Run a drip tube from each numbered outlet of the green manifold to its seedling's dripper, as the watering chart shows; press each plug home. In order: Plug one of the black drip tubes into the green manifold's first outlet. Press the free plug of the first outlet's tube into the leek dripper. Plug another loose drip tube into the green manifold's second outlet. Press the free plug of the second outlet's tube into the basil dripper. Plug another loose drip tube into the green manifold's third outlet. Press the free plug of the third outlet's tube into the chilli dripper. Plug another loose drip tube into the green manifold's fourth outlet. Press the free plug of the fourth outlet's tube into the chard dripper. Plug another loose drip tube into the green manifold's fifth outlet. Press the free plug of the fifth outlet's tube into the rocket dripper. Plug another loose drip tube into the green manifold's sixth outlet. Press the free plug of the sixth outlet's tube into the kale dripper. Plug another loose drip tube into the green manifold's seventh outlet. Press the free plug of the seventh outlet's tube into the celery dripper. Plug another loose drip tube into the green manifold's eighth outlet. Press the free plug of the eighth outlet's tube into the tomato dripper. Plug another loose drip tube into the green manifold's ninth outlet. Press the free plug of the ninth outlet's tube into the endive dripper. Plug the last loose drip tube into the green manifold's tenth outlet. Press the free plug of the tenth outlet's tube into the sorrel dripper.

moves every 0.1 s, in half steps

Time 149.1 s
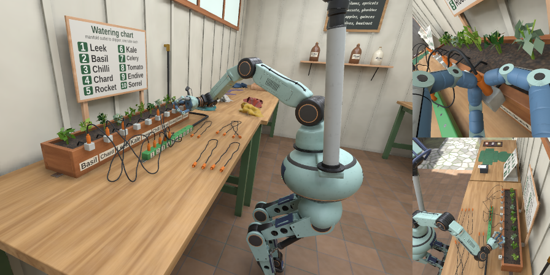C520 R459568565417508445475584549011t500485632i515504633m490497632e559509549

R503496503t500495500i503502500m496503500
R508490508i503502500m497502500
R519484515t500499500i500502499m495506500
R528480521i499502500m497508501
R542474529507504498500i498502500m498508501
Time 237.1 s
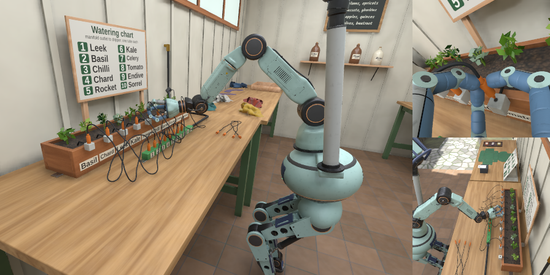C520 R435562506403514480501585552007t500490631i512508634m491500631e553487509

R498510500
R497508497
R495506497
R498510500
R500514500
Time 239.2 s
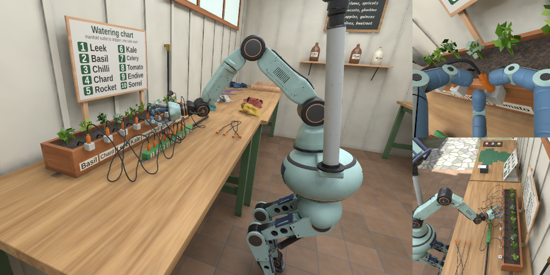C520 R439565506403514480502586552021t500481633i517509633m484507632e552488509

R549468508495498495500i498500500m500503501
R569462513488498491500
R582442519481496487500i499500500
R586426520473492483500
R585436522467492475500
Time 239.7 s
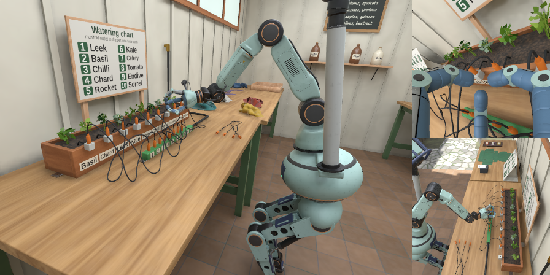C520 R458551510406521473510592537020t500482633i515509633m484509633e569472510

R581458523463494468500
R586484526463498460500
R596504528467502452500
R606514531470508449500
R611522532473514446500
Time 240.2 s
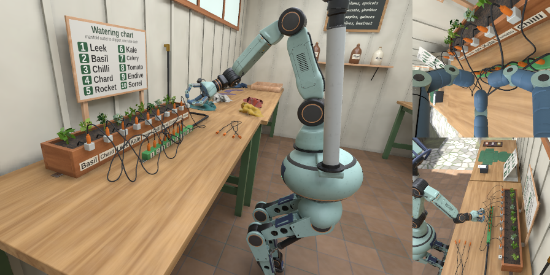C520 R485550517419546465547588506020t500482633i515509633m484509633e589461508

R611528532475520444500
R613532533479526443500
R609536536484530442500
R602538536488532443500
R593542540491536444500
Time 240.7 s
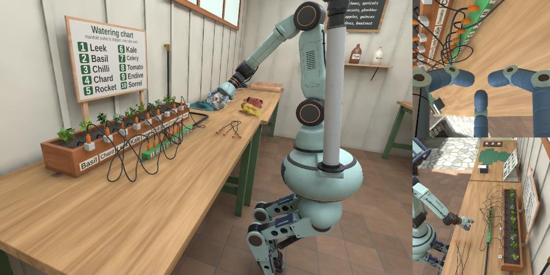C520 R515560527442577473581553475020t500482633i515509633m484509633e602456501

R588548545495540445500
R585556546499540446500
R586564543500540444500
R587568530501538449500
R589572516502534453500
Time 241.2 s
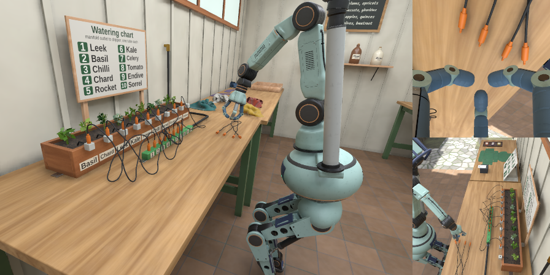C520 R540577537477596486582512443020t500482633i515509633m484509633e602456502

R580572504501526457500
R561568497497516464500
R536554495496508474500
R517536496498504485500
R507518498
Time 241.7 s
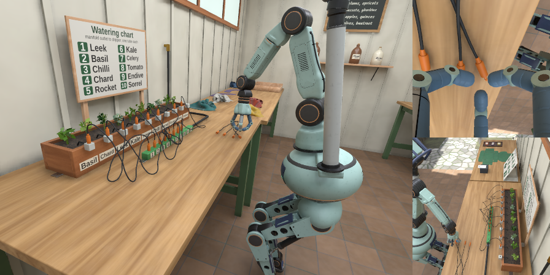C520 R552591537498599485575492434020t500482633i515509633m484509633e594460509

R502506499499500496500
R500500500500500498500
R498500500
hold
hold
hold
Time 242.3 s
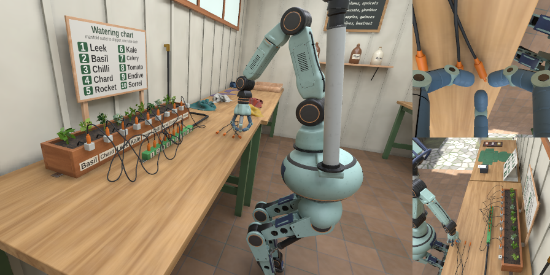C520 R553591536499599486575491434020t500482633i515509633m484509633e593460509

R497518505498504500500t500496500i504502500m497502500
R494538507498506500500
R493546504500508500500m497502500
R494542500500508502500
R498524500t500499500
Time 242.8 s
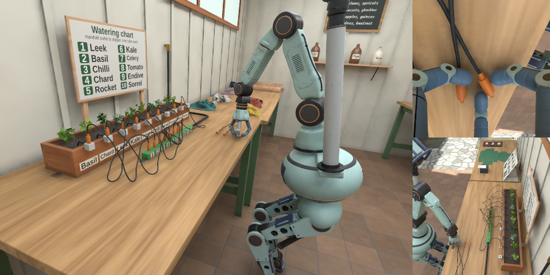C520 R551600537498599485571490430028t500478633i519511633m481511633e586464515

hold
hold
Rt500498502
R500506498500500498500i501501501
Rt500504502i497498501m505497500
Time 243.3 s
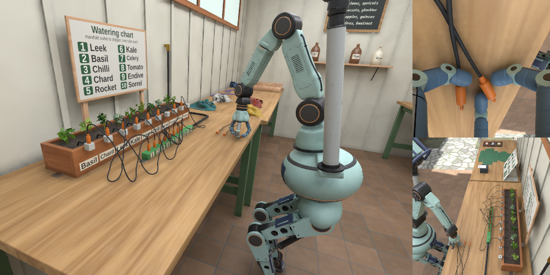C520 R551600537498599485571491430027t500479631i519511632m481511633e586464515

hold
Rt500504501i496498500
Rt500503500i496497500m505497499
Ri500499500m505498499
Rt500503501m501500500
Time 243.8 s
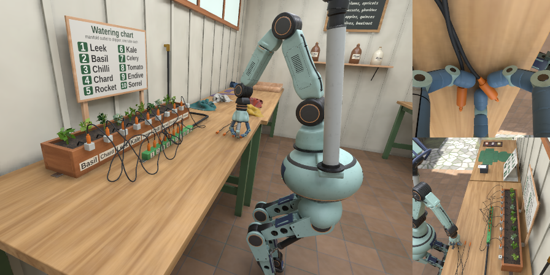C520 R551600537498599486571491430016t500484631i515508632m486507633e586464515

R502504499t500503501i501501501
Rt500503501i501501501
Rt500503501
Rt500501501
Rt500501499i496498498m505498497
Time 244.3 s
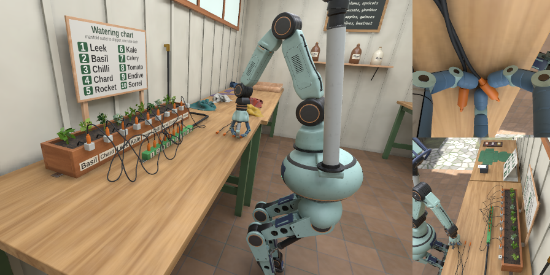C520 R551600538498599485571491430015t500487632i515509632m486508633e586464515

Rt500505497i491495495m510495494
Rt500508495i487492492m514493491
Ri488493492
Ri488493492m511496493
Rt500505497
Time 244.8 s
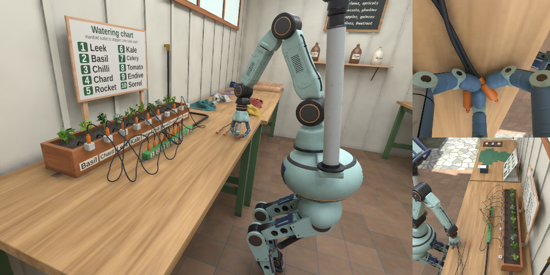C520 R551601537498599485571491430007t500491629i514507631m490502630e586464515

hold
hold
R498490500499498504500i487493492
R493474502500494508500t500505497
R481452510502488517500t500504498i489494494m509499495
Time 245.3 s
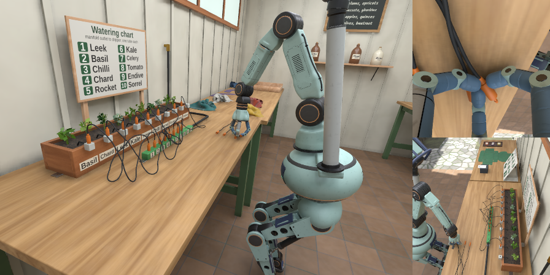C520 R550598538496599485572493431007t500491629i513508631m491501630e588463514

R465434516502480523500t500503499i491495495m507500496
R448424520502470532500m508500496
R433418520501460537500t500504498i490494494m508499495
R430424515500452541500t500505498i488493493m510498495
R432436508497450543500t500506497i487492492m511498493
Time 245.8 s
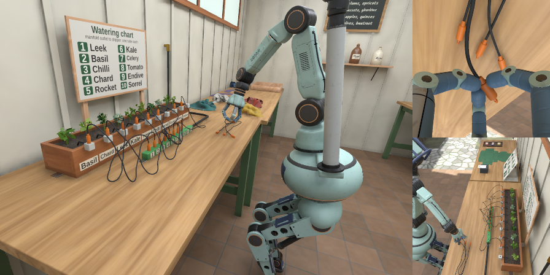C520 R535578542471594481588518457007t500491630i513508632m490501631e596458507

R441450497497450543500t500506496i486492491m512497492
R449460491499450545500t500507496
R455468489498452547500
R455476489500454549500
R444484494503456554500
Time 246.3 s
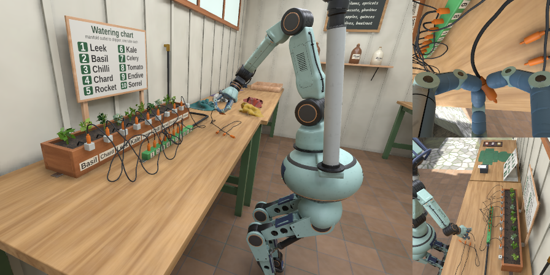C520 R520567539448577462583555497006t500492631i513509633m491501631e594460512

R430490499508458560500
R423494503511462563500
R418498504514464566500
R416506506518470568500
R414514505520476569500
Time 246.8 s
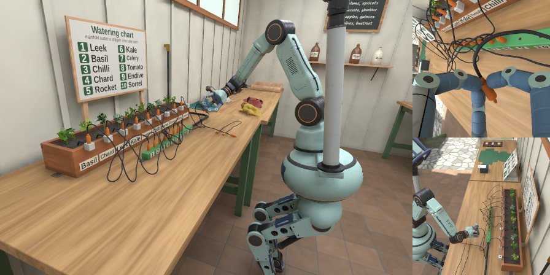C520 R499564540428546447536589529006t500492631i513509633m491501631e581471527

R413526503522482569500
R415540501525486566500
R429558503521492555500
R446566503514498541500
R465558499507500522500
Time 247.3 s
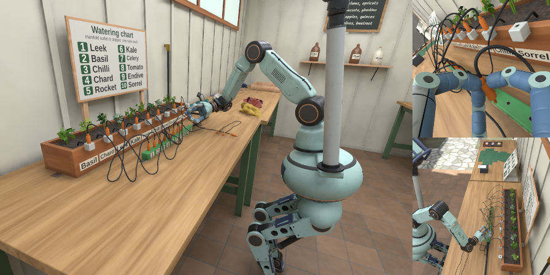C520 R479575541418514444483586548006t500492631i513509633m491501631e563493540

R486540498502500509500
R497520497t500505497i488492492m511498494
Rt500504498i490493494m509499495
R500502498
hold
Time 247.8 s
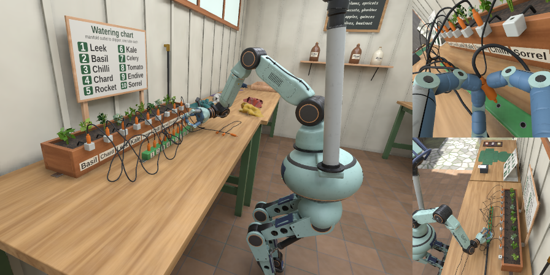C520 R477580540418512445479585549006t500492631i513509633m491501631e560498542

Ri489493493
hold
R498502500
R499508498498500500500
R499512498
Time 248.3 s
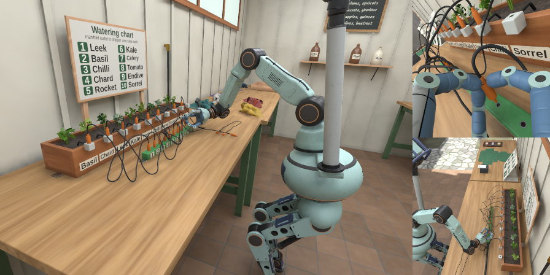C520 R477581540418511445480585548006t500492631i513509633m491501631e560498542

R499512498499502498500
R497510497
R497508497
R499510498
R499508498
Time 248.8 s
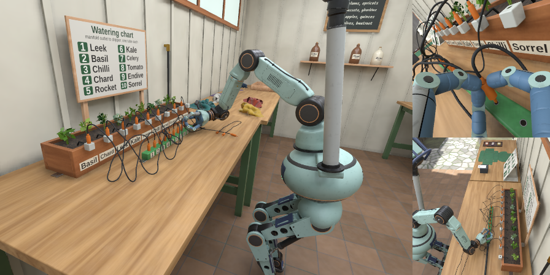C520 R476584539417512445481586548006t500492631i513509633m491501631e559500542

R499508498
R499508498
R500506500
R500504500
Rt500505497i488492492m511498494
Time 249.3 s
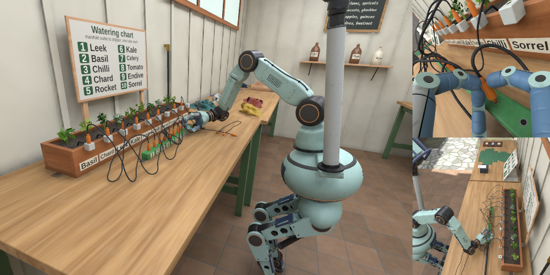C520 R476585539417512445481586548006t500492631i513508633m491501631e558501542

Rt500506496i486491491m512498493
Rt500507494i485491489m513497491
R501502502t500508494
R503506503
R503508503t500508495
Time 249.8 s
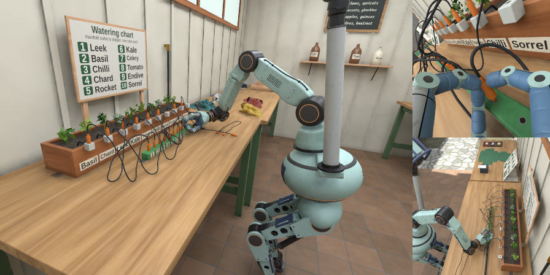C520 R476585539417512445481586548006t500492631i513508633m491500632e558501543

R503508503
R501512502
R502520500
R500526500
R500530502
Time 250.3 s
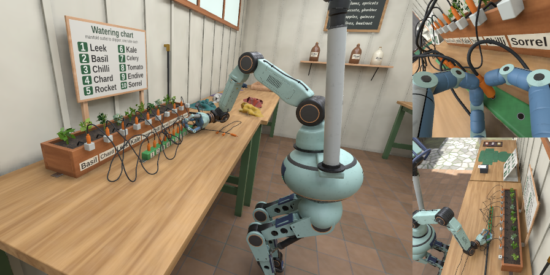C520 R476587539417511445480585548007t500489632i515504633m492497631e557503543

R500530502499500498500
hold
hold
R498522501
hold
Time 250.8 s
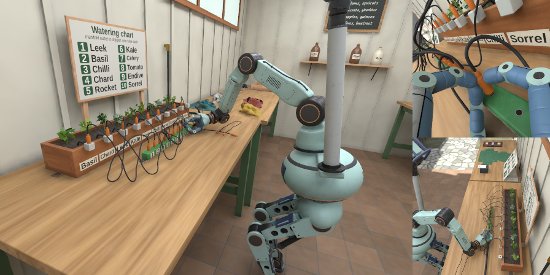C520 R477588539417512445480586548009t500487633i516502633m492496631e557504544

hold
hold
R496504501
R496492501
R499492504
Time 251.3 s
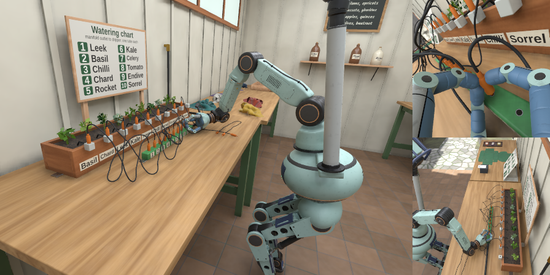C520 R477587540417512445482586547007t500490633i515506633m492499631e558503543

R503498505
R503506505
R501514502
R500520500
R500524500
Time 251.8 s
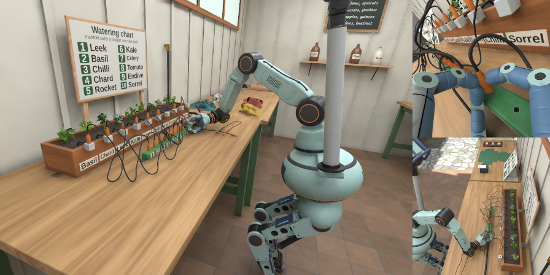C520 R477588540417511445480586547008t500489633i516504633m492498631e558504544

R500522500
hold
hold
R496504499
R496496499
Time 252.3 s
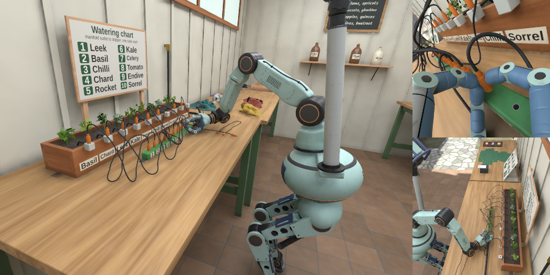C520 R478588540417512445481586547008t500489633i516504633m492498631e558504544

R497494497
R497498495
R497506497
R499512498
R499516498
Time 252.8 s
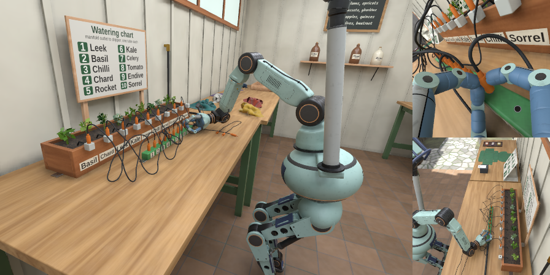C520 R478588540417512445481586548007t500490633i516505633m492499631e558503544

R499520498
R497520497
hold
hold
R497518497
R497520497
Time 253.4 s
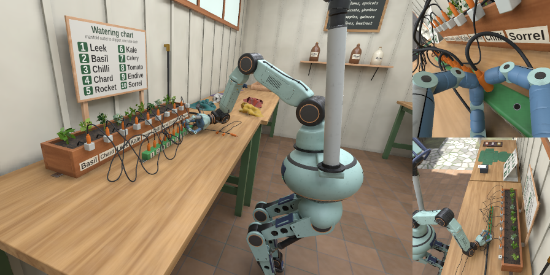C520 R478589540417512445481586548008t500489633i517503633m493498631e558504544

R497522497
R496522499
Ri481496490
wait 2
R497510497t500511493i484495491m508499493
R498500500t500504496i491498495m501503497
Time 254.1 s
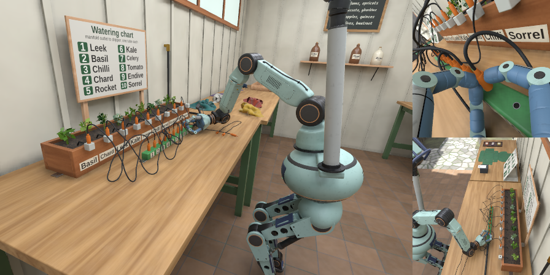C520 R478589540417512445481586548009t500488633i517502633m492497631e558504544

R498498500t500496499i499503499m492508501
R498498500t500492500i502504500m489509502
R498494500t500492501i501505500m489510503
R496490501t500494500i501505500m490511503
R495486503498500500500t500499500i499504500m493510502
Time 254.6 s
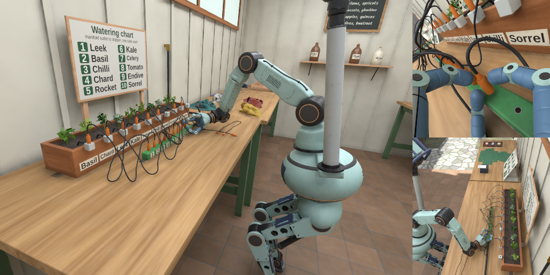C520 R477587540417512445481586547023t500480633i518508633m482504631e558503544

R495486503m496510502
R496490501m499509502
Rm502508501
Rm504506501
Rm505505500
Rm506504500
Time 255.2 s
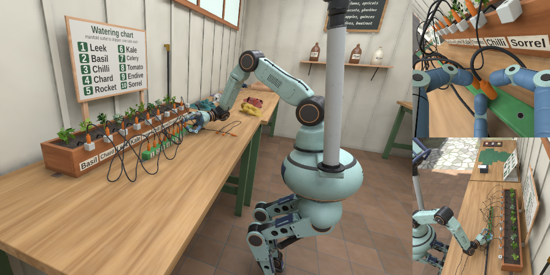C520 R477585540417512445482587546027t500480633i517510633m479512633e559501543

Rm506504500
Rt500505500i496497500m506500500
Rm505498500
Ri495497500m505497500
Rt500504500i495497500m505498500
Rt500504500i495497500m506498500
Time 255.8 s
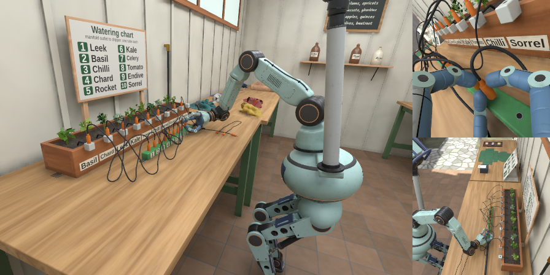C520 R477585540417512445482587547015t500485633i512507633m484508633e559501543

Rt500505499i500500499m506498499
Rt500505499m507498499
Rt500506499m507498499
Rt500500499m507498498
Rm507498499
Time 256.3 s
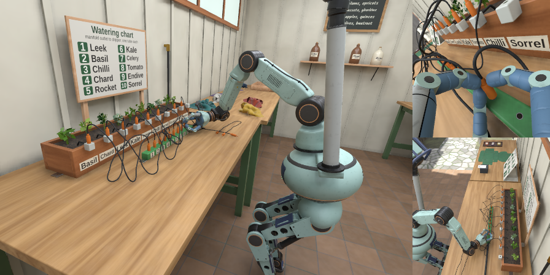C520 R477585540417512445482587547009t500491633i514508633m488505634e559501543

Rt500498500m507498499
Rm507498498
Rm508498498
Rm509498498
hold
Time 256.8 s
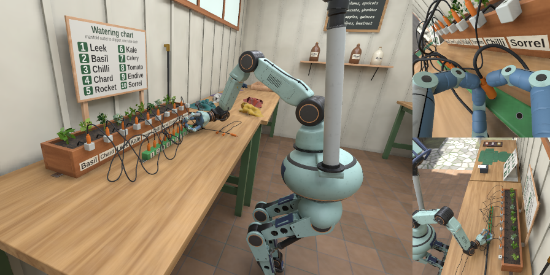C520 R477585540417512445482587547009t500489633i514508633m490502635e558501543

Rm509498498
Rt500502499i496498498m508499495
Rt500506496i490495494m513496490
Rt500510493i485492489m518494484
Rt500510492i484492487m519493483
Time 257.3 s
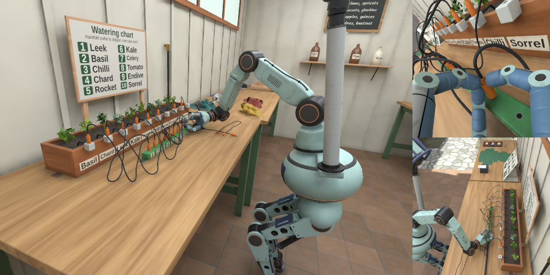C520 R477585540417512445482587547006t500491632i514506633m492500634e558501543

Rt500510493i485493489m518494485
Ri484493489m519494485
hold
hold
R500506500t500510492
R500512500
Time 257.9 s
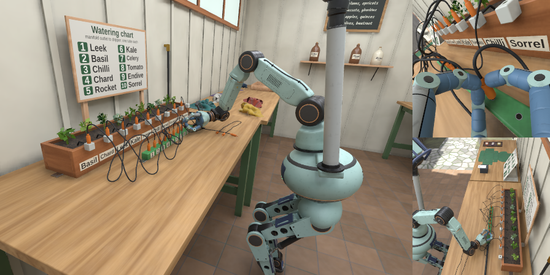C520 R477585540417512445481586547005t500491632i514505632m492500633e558502543

R500518500
R500522500
R500526500
R500528500i483495489m519496486
hold
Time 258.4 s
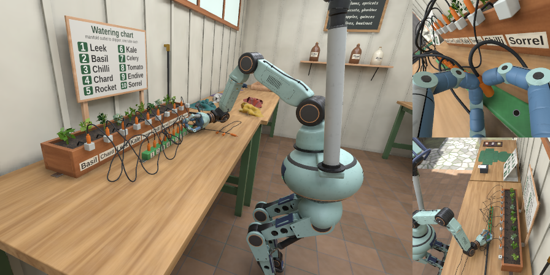C520 R477587540417512445481586547007t500489632i515502632m492496633e558504544

hold
R496516501
hold
Ri483496489m518496486
R498510500t500508494i487498492m512499490
R498506500t500500498i495503497m501506496
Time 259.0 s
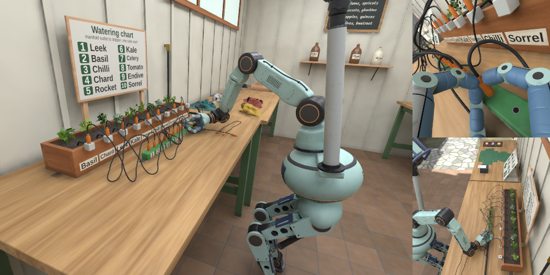C520 R477588540417512445482586547007t500489632i515502632m492497632e558504544

R498500501t500494500i501506500m492510499
R499496504t500493501i501507501m492511501
R502492509t500492502i502506501m493511502
R507490512t500496501i501503501m495510502
R516486517t500499500m497508501
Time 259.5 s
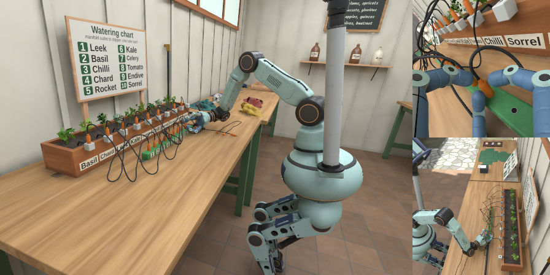C520 R478586542417512445482587547023t500481633i516509633m481508633e559502544

R528480521t500501500m500507500
R545472526498504493500m502502500
R560464532494508484500m502498500
R571444539492506473500m502497500
R574428541493504463500
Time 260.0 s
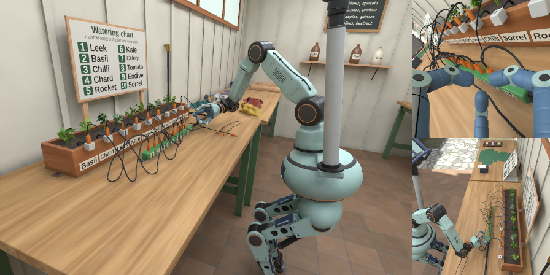C520 R493575551417522448497590543021t500482633i516509633m484510633e569490544

R569430528492502449500
R560444507493500438500
R561464495493504428500
R565484488496512425500
R566496484500518426500
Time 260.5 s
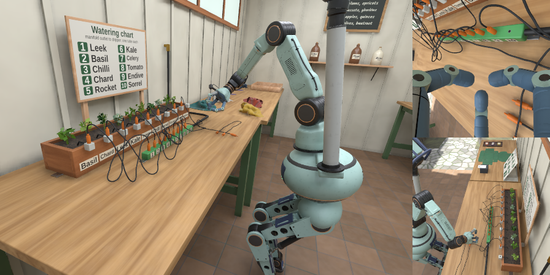C520 R511565551440563451552577536021t500482633i516509633m484509633e584470529

R567502480504524429500
R566508477511528433500
R564514477516530436500
R559522480519532441500
R551532484522532446500
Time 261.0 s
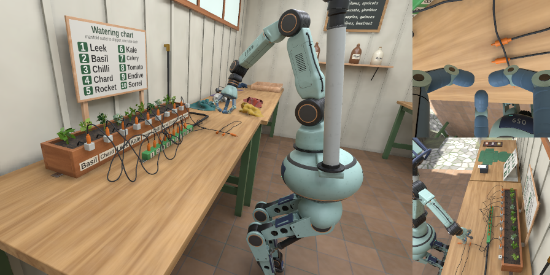C520 R529570546475593472593531520021t500482633i516509633m484509633e592461513

R551548484525530451500
R552562482524528454500
R547572479516522461500
R538572481510514469500
R526558488503508478500
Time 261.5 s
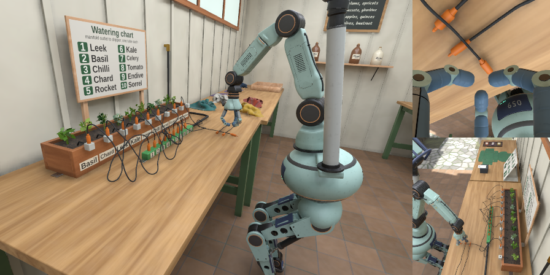C520 R542588542506599488600494503021t500482633i516509633m484509633e588462512

R512538495501504488500
R503520497
hold
hold
hold
R498518500500486500500t500496500i504502500m496502500
